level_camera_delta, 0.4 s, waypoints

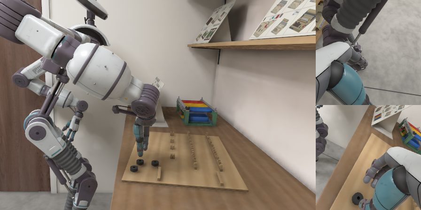R -42 384 872, 1 100 1, 6 -1 100, 37, tips 21 29 153, 34 86 154, 9 86 154. L -647 661 1653, -62 78 8, -40 -39 83, 119, tips 21 14 152, 30 -130 154, 6 -130 154. Base. Camera 1280, 1 23 97, 100 -6 0

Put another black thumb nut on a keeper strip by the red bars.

R495515485499498501499t500500500m500500500 L500500500500500500500i500500500m500500500 B500500500
